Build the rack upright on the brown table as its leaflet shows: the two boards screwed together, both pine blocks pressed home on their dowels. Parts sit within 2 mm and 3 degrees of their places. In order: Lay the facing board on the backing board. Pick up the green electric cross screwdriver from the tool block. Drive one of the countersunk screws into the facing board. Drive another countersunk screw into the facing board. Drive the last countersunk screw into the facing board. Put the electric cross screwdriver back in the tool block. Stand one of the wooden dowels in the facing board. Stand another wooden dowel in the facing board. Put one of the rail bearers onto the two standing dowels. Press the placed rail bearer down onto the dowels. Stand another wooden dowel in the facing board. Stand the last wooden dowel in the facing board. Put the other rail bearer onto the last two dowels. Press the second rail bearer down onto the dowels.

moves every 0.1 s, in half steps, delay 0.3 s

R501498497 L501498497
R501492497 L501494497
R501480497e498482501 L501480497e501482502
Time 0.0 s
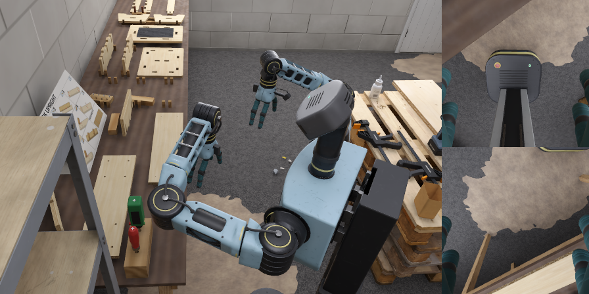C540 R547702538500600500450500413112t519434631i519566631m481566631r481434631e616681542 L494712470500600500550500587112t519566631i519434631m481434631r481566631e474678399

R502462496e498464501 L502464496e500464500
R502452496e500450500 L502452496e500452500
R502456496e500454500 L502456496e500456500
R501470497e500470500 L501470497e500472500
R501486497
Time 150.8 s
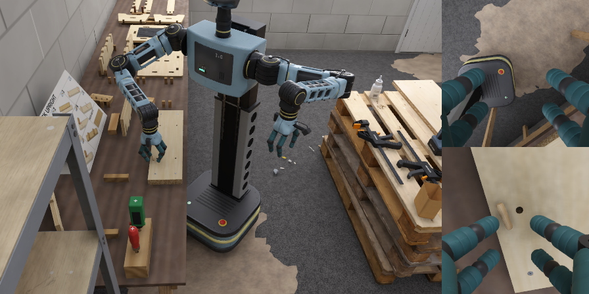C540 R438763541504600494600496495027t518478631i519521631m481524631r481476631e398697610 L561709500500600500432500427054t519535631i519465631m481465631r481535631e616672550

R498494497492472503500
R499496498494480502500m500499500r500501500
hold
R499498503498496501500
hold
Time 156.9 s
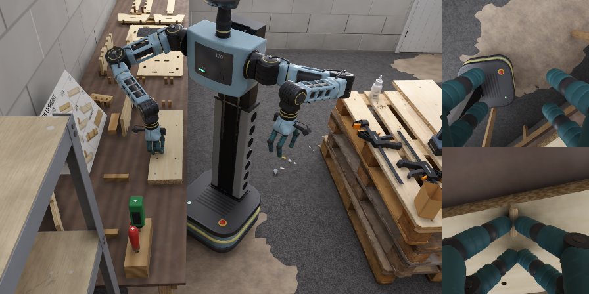C540 R440767556511599499505500600001t518490630i519507630m481508631r481496631e393692618 L561709500500600500432500427054t519535631i519465631m481465631r481535631e616671550

R491500508
R486500505
hold
hold
hold
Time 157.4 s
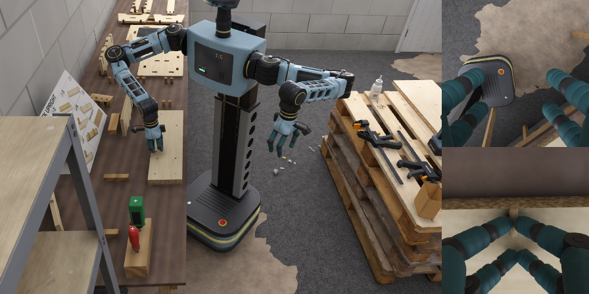C540 R438767558511599501494500600001t518490630i519507630m481508631r481496631e392691620 L561709500500600500432500427054t519535631i519465631m481465631r481535631e616671550

hold
Rm500496499r500504499
Ri500499500m500499500r500501500
Rt500499500i500501500m500501500r500499500
Rt500496500i500504500m500503500r500497500
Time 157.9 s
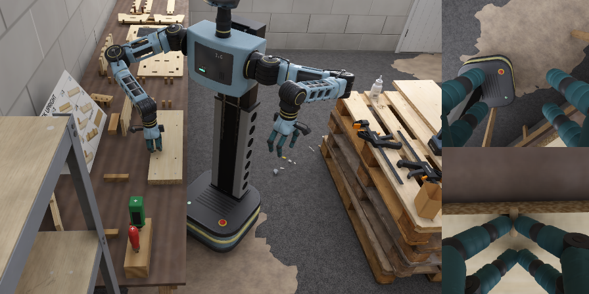C540 R438767558511599501494500600001t518490630i519507630m481508631r481496631e392691620 L561709500500600500432500427054t519535631i519465631m481465631r481535631e616671550

Rt500494500i500506500m500505499r500495499
R499500503i500507501m500506500r500490500
Rr500491500
Rt500498501i500504501
Rt500499501
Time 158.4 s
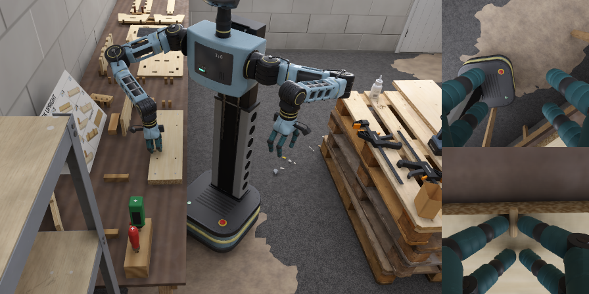C540 R438767558511599501494500600011t518485630i519512630m481513631r481490631e392691620 L561709500500600500432500427054t519535631i519465631m481465631r481535631e616671550

R504500502
R509500503
R512502504
R512502504
hold
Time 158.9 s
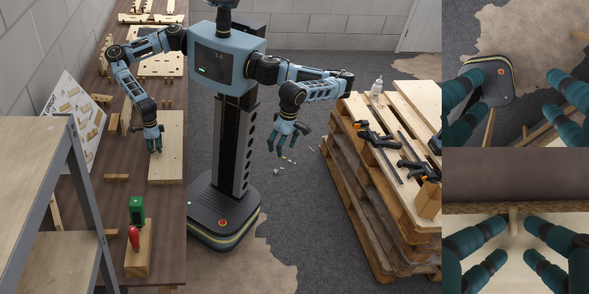C540 R438767559511599501494500600016t518484631i519515631m481516631r481484631e392691620 L561709500500600500432500427054t519535631i519465631m481465631r481535631e616671550

hold
hold
hold
Rt500505500i500496500m500495500r500506500
hold
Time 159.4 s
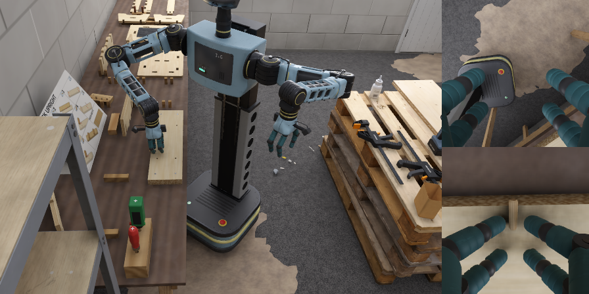C540 R440767559511599501494500600016t518484631i519515631m481516631r481484631e392692620 L561709500500600500432500427054t519535631i519465631m481465631r481535631e616671550

Rt500505500m500495500r500506500
Rt500505500i500496501m500495500r500506500
Rt500505500i500496501m500495500r500506500
Rt500505500i500495500m500495500r500505500
Rt500505500i500494500m500495500
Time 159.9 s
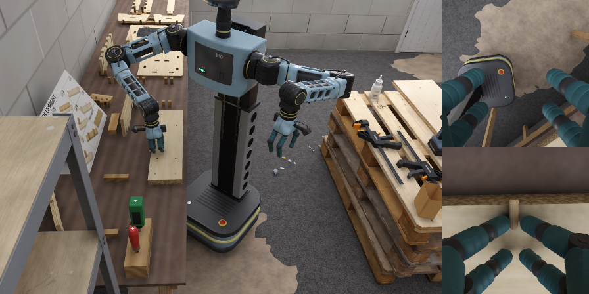C540 R440767558511599500494500600007t518489631i519512631m481510631r481491631e392692620 L561709500500600500432500427054t519535631i519465631m481465631r481535631e616671550

Rt500502499i500496498m500496498r500505498
Rt500503498i500495497m500495497r500506497
Rt500502498
hold
R497502502
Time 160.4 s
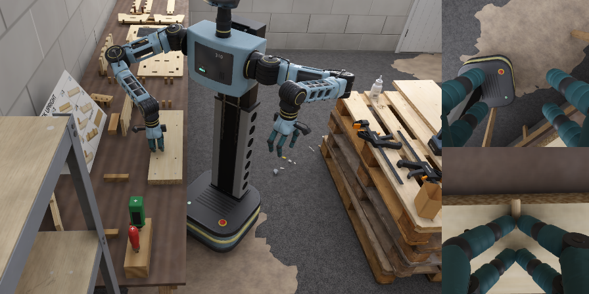C540 R440767559511599501494500600001t518492631i519509631m481507631r481494632e392692620 L561709500500600500432500427054t519535631i519465631m481465631r481535631e616671550

R494502502
R491502501
hold
R493500500
hold
hold
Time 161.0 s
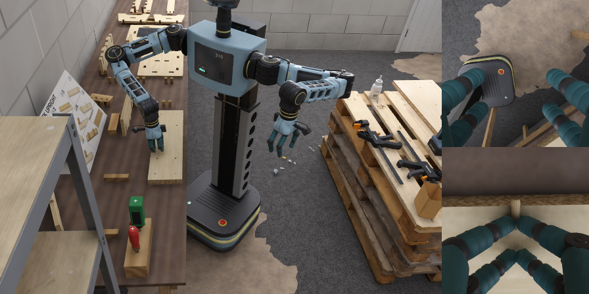C540 R439767559511599501494500600000t518492631i519509630m481507631r481495631e392692620 L561709500500600500432500427054t519535631i519465631m481465631r481535631e616671550

hold
hold
Rt500501500i500498500m500498499r500502499
Rt499500500i500501500m500501500r500500501
Rt500498500i500502500m500502500r500498500
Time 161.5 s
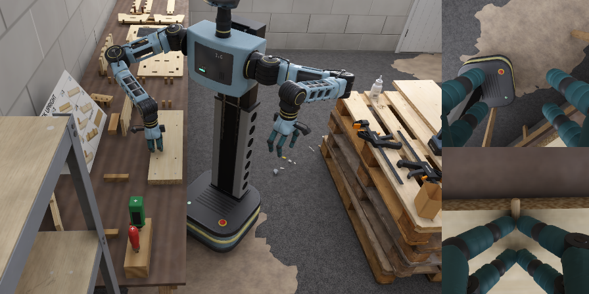C540 R439767558511599501494500600000t518492631i519509630m481507631r481495631e392692620 L561709500500600500432500427054t519535631i519465631m481465631r481535631e616671550

R499502503t500496500i500504500m500504500r500496500
Rt501489500i500511500m500510500r500487499
Rt501486500i500514500m500511500r500487499
Rt501486500i500514500
Rt500490500i500511500r500495500
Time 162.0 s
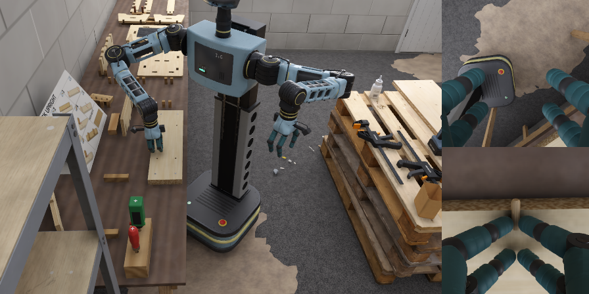C540 R438767558511599501494500600008t518488630i519512630m481512631r481490632e392692620 L561709500500600500432500427054t519535631i519465631m481465631r481535631e616671550

Ri500508500
Rt500501500i500498500m500496499r500504499
Rt500512498i500482496m500483494r500517494
Rt500522493i500467487m500470485r500530485
Rt500526488i500462479m500466478r500534478
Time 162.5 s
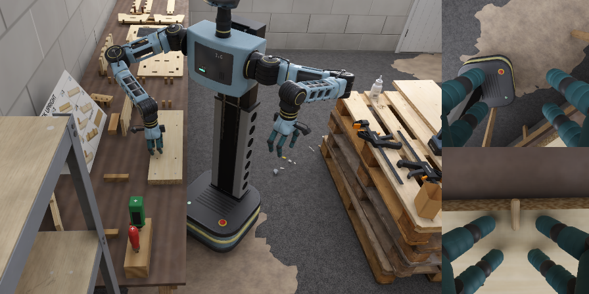C540 R439767558511599501494500600036t519474630i519526630m481520631r481481631e392692620 L561709500500600500432500427054t519535631i519465631m481465631r481535631e616671550

Rt500494503i500509504m500514505r500486505
R497494502501500494500m500515505
R492488503501500487500
R488486504501500477500
R485488503502500467500
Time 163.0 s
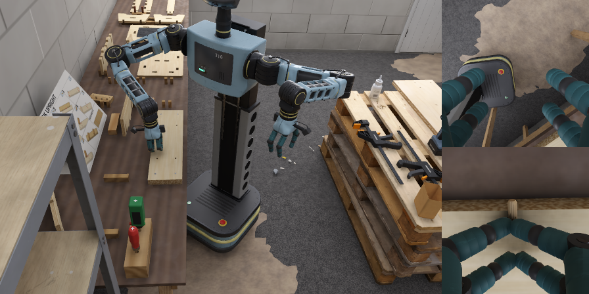C540 R438767558512599501494500600010t519484629i519511628m481512629r481488629e392692620 L561709500500600500432500427054t519535631i519465631m481465631r481535631e616671550

R482492502502500460500
R481494501502500457500
R480496502503500454500
R480498502503500454500
R481498501503500454500
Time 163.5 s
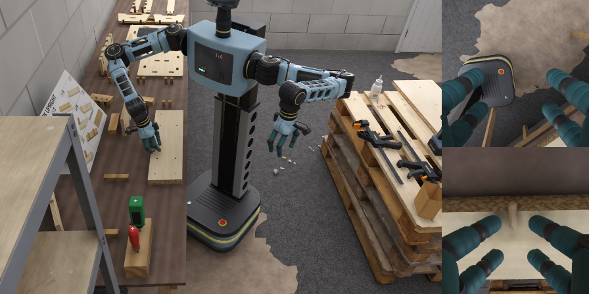C540 R436765559535594503493500600024t519480631i519520631m481520631r481480631e391692626 L561709500500600500432500427054t519535631i519465631m481465631r481535631e616671550

R481498501501500456500
R481498501501500456500
R481498501502500457500
R483500500504500456500
R483502500504500456500
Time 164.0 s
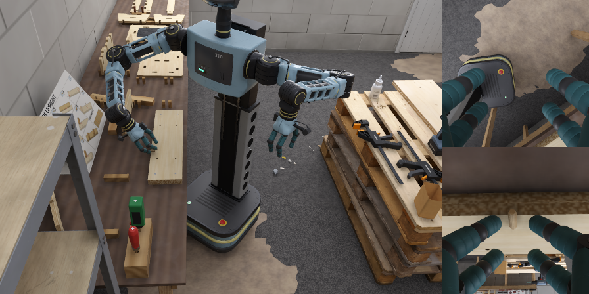C540 R432764558564577504493500600024t519480631i519520631m481520631r481480631e392697628 L561709500500600500432500427054t519535631i519465631m481465631r481535631e616671550

R487506502501500456500
R488510501502502457500
R491514501501502463500
R494512502502500472500
R497508502501500480500
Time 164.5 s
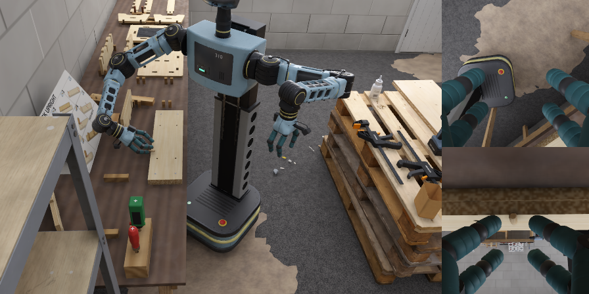C540 R429764558586551506493500600024t519480631i519520631m481520631r481480631e396704623 L561709500500600500432500427054t519535631i519465631m481465631r481535631e616671550

hold
hold
hold
hold
R503500501
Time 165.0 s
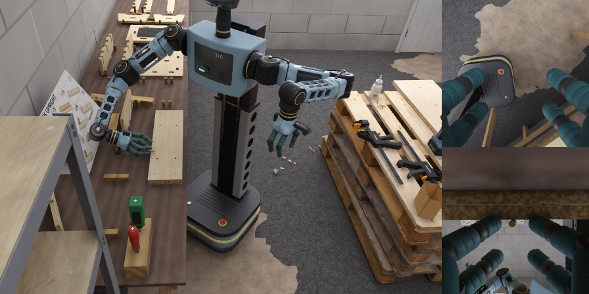C540 R429765558592538506494500600024t519480631i519520631m481520631r481480631e400708619 L561709500500600500432500427054t519535631i519465631m481465631r481535631e616671550

R507500500
R512500499
R513500501
hold
hold
hold
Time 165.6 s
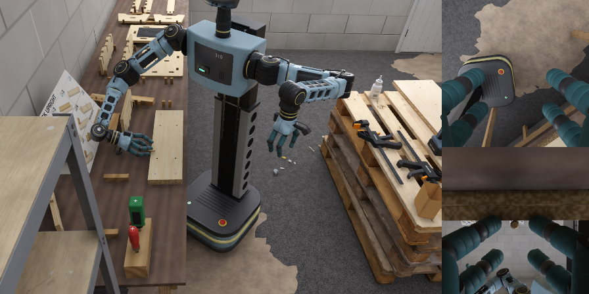C540 R430766558592538506494500600024t519480631i519520631m481520631r481480631e400708619 L561709500500600500432500427054t519535631i519465631m481465631r481535631e616671550

hold
R507500500
R509498499
hold
Ri500501501
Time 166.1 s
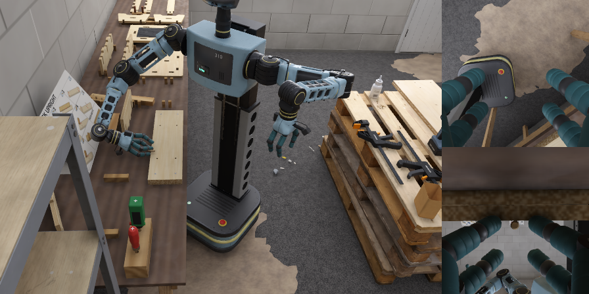C540 R430766558592539506494500600024t519480631i519520631m481520631r481480631e400708619 L561708500500600500432500427054t519535631i519465631m481465631r481535631e616671550

R506500501
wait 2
R497500502499500503500
R489500502499500506500
R486500500499500516500
R486500500497500527500
